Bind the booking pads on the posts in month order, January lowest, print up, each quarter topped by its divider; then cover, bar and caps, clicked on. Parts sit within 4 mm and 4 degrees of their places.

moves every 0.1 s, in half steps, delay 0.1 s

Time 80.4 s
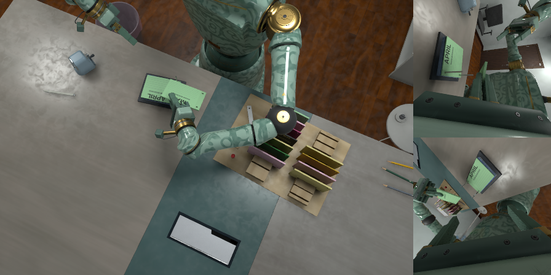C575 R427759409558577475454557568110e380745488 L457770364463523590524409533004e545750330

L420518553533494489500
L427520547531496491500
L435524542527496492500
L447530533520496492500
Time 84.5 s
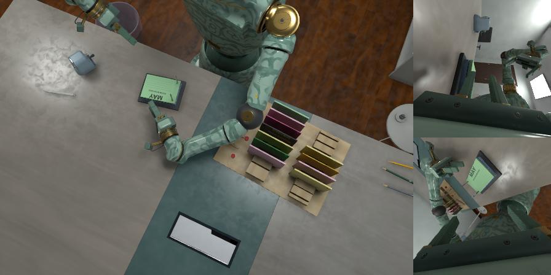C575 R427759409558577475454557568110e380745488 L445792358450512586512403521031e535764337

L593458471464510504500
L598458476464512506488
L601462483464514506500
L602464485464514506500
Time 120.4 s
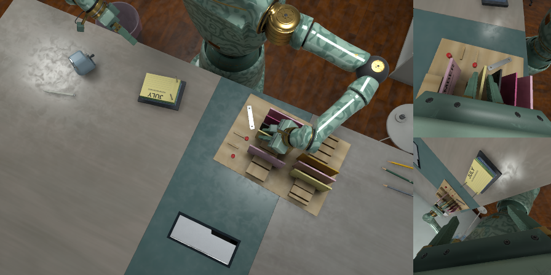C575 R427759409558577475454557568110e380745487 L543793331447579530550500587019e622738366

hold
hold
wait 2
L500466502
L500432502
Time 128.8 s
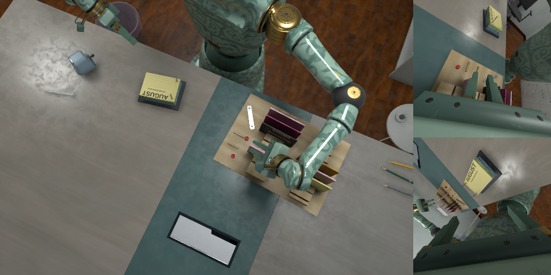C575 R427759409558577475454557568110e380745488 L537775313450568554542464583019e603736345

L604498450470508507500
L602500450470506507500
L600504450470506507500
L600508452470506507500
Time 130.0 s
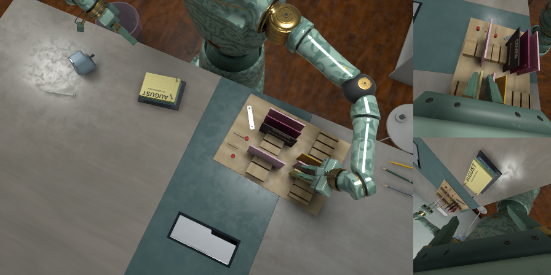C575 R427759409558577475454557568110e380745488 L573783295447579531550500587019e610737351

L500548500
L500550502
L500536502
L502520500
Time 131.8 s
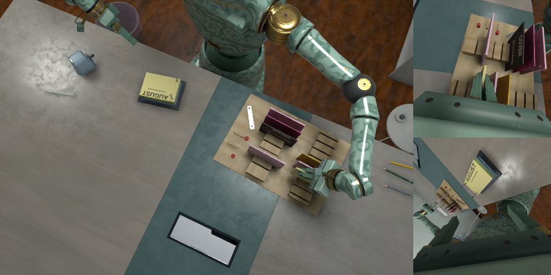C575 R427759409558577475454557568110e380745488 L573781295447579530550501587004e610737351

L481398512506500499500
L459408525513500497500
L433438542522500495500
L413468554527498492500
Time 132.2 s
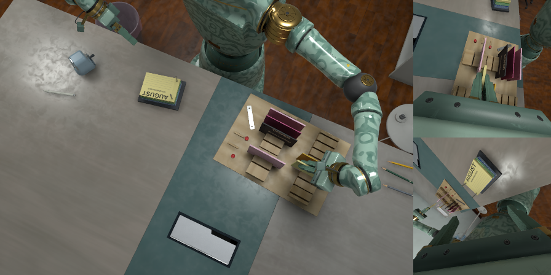C575 R427759409558577475454557568110e380745488 L565763300449578537549492587004e609734350

L406490560529498490500
L403502562530498493500
L403508562530496493500
L401510561531496491500
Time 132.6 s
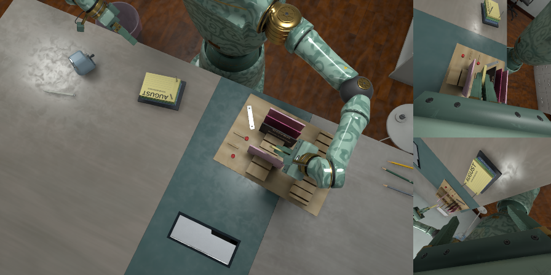C575 R427759409558577475454557568110e380745488 L545762313454572552546470583004e605735347

L401512561531498491500e467504474
L401512561529498492500
L403512562529496492500
L404512560531496491500
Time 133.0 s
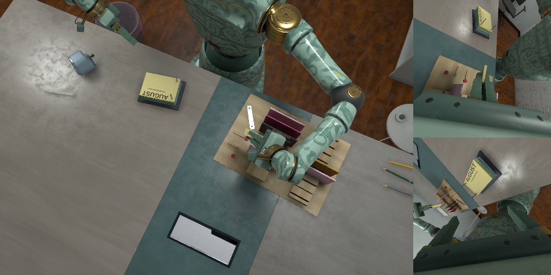C575 R427759409558577475454557568110e380745488 L524765326458563566542449575004e598737341

L402512559531496491500
L399510561531496491500
L401510561531496491500
L402512559529496490500e434520474
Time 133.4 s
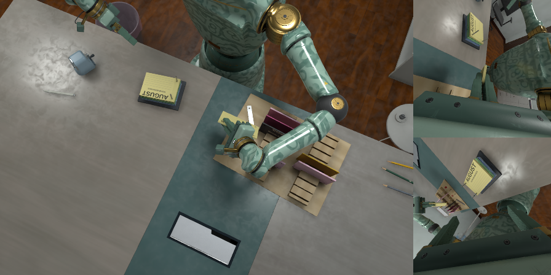C575 R427759409558577475454557568110e380745488 L503767339461550578536431562004e586742335

L402510559529496492500
L400510559530494493500
L400510559531494491500
L400510559531496491500
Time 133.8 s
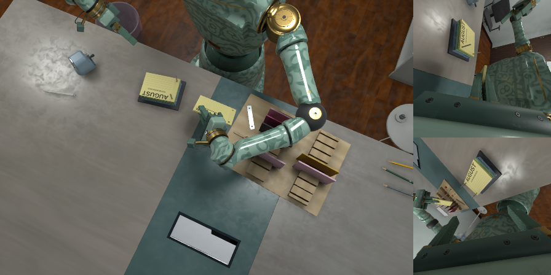C575 R427759409558577475454557568110e380745488 L482769351463535586530417546004e570748331

L400510559531496491500
L400512557531494491500
L403510555529494490500e418534507
L405510554527496490500
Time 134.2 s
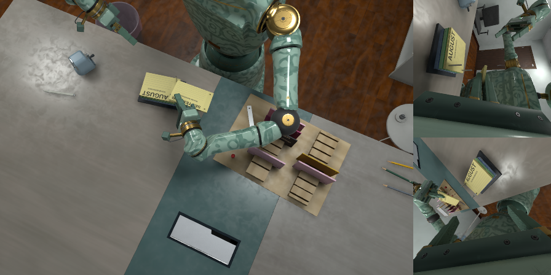C575 R427759409558577475454557568110e380745488 L459771365463516592522406525004e552756331

L410512551527496492500
L414514550527494492500
L422518545525494491500
L429522539520496492500
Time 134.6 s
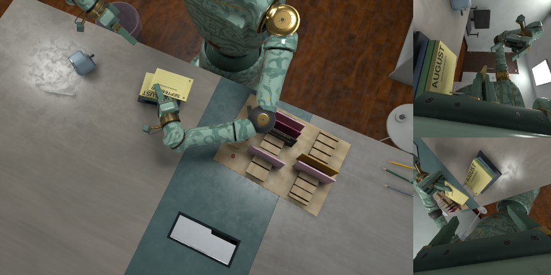C575 R427759409558577475454557568110e380745488 L444774374463503593516402510004e535764336

L443526532515496495500
L460528523513496497500
L474524514509498498500
L486520507505498497500
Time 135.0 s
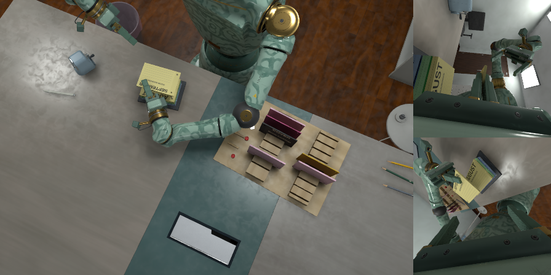C575 R427759409558577475454557568110e380745488 L434779379462495592513401500004e525769342

L495512503
L500506502
hold
hold
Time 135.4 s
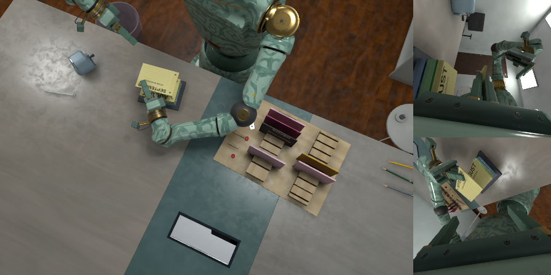C575 R427759409558577475454557568110e380745488 L433781379461495592513401499004e525770343

hold
L501504502498500501500
L501510504
L501516504498500501500
L501518502
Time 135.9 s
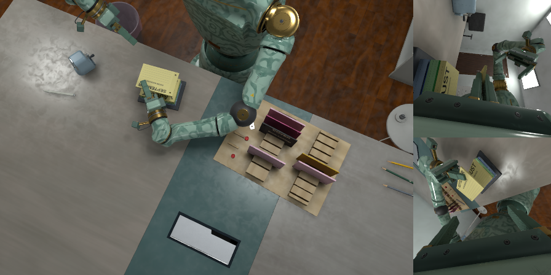C575 R427759409558577475454557568110e380745488 L433783380461495592514401501004e525771343

L502514500
L502510500
L500506500
L500504500
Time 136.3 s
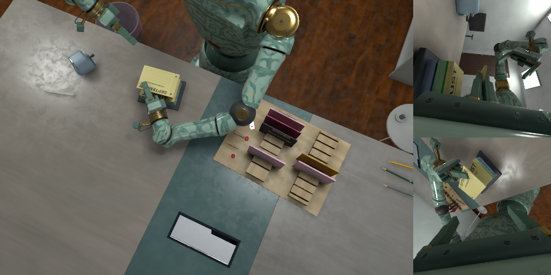C575 R427759409558577475454557568110e380745488 L434786380461496592514401501004e524772344

hold
hold
hold
L502512500
L502528500
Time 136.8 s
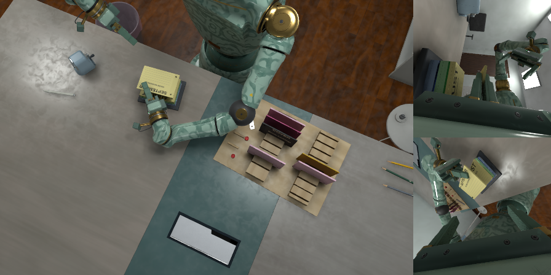C575 R427759409558577475454557568110e380745488 L434786379461496592514401501004e524772345

L502532500
L502528500500500500510
L502516500500500500508
L501504502500500500500
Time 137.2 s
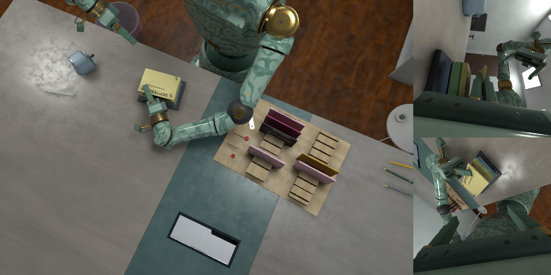C575 R427759409558577475454557568110e380745488 L434793379461496592514401501015e522774347

hold
hold
L500500500
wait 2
L498504467497490497500
L500506432493482496500
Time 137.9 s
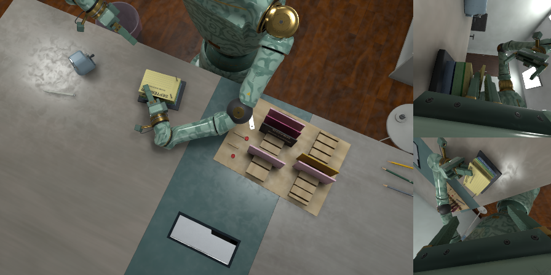C575 R427759409558577475454557568110e380745488 L433793379460496592513401501012e523774346

L521502412486482497500
L544490416480486499500
L575480435473498500500e577456450
L595474454469510499500e583444452
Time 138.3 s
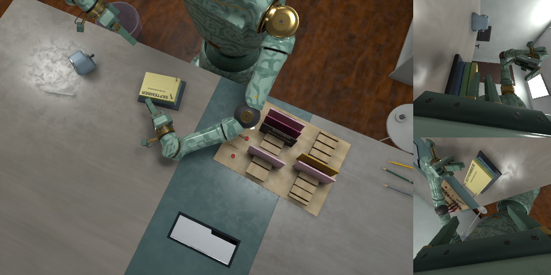C575 R427759409558577475454557568110e380745488 L440792362450507586511402515012e535768338

L603470465470514497500e583442460
L606468467470516497507
L608468468467518499500
L607470465467518499500
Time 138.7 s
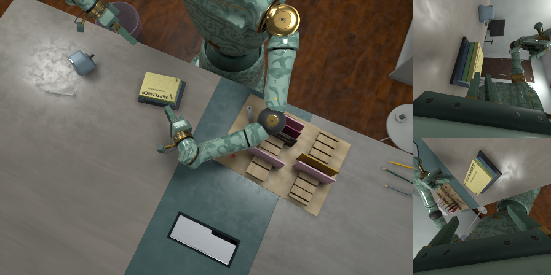C575 R427759409558577475454557568110e380745488 L462786354458528586512407536019e553755331

L607472465469516499500
L607474465469514501500
L609474466470514503500
L609478464470514503500
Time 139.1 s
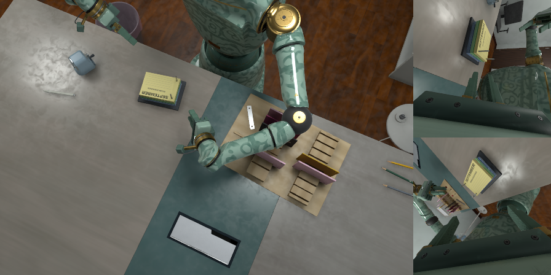C575 R427759409558577475454557568110e380745488 L484781346466548581517419556019e571745331

L608482462470512505500
L607486464471512508500
L607488464473512508500e577470530
L610490462473510510500e578474537
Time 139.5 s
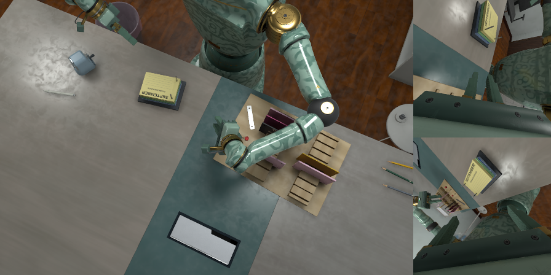C575 R427759409558577475454557568110e380745488 L510777336469565570526435572019e589738336

L608492462474508512500
L608496462474508514500
L608496460474508516500
L606498461475506517500
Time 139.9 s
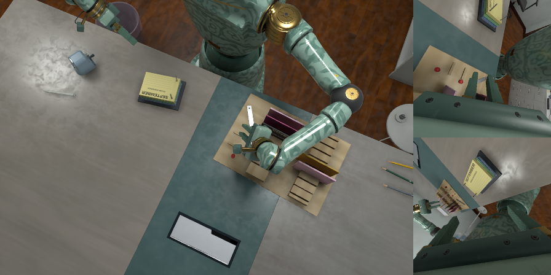C575 R427759409558577475454557568110e380745488 L530776329465573559535452580019e605736346

L606498461475506517500
L606496461476508515500
L608496460476508515500
L606498459475506517500
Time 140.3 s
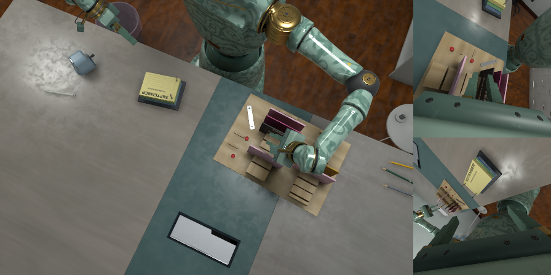C575 R427759409558577475454557568110e380745488 L553776320458577547544472586019e616736357

L604500461475506517500
L601506462476506515500
L587520469478506513500
L567532477483504510500
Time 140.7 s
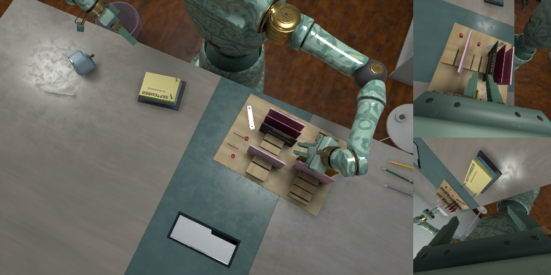C575 R427759409558577475454557568110e380745488 L574777312449579535549493587019e620736363

L538532486490502506500
L514524495
L502514500
hold
